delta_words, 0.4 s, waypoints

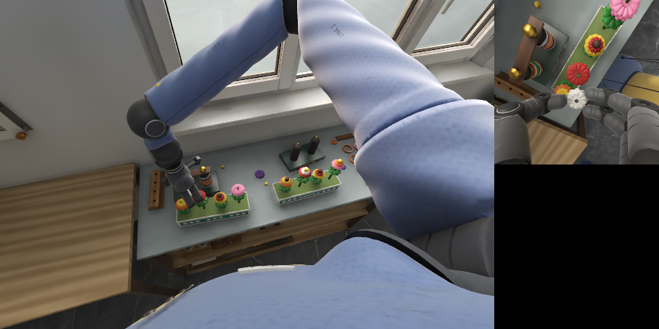R -216 678 337, -1 100 0, 64 0 -76, 26, tips 0 -27 159, 15 22 160, -15 21 160. Base. Head -15 55. Camera 1654, 0 82 57, 100 0 0

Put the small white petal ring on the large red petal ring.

R right 1 down 18 tipaway 0 close 15t500502498i500498499m500498499 B500500500 E501500
